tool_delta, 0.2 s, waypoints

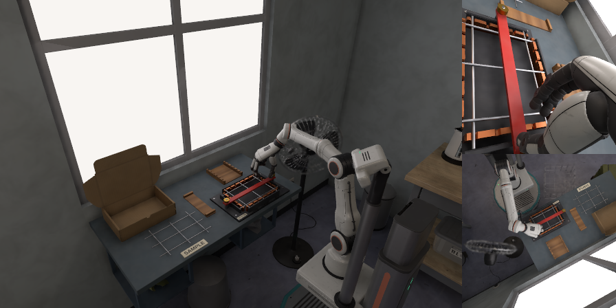R 189 1027 1496, 2 100 0, -100 2 -9, 44, tips 29 32 177, 34 98 178, 9 97 178, -14 57 94, -31 55 84. Base. Camera 1101, 0 51 86, 100 0 0

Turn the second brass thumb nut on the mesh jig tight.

R478497501499500500497t493504499i500500500m500499499r500500500l500500500 B500500500
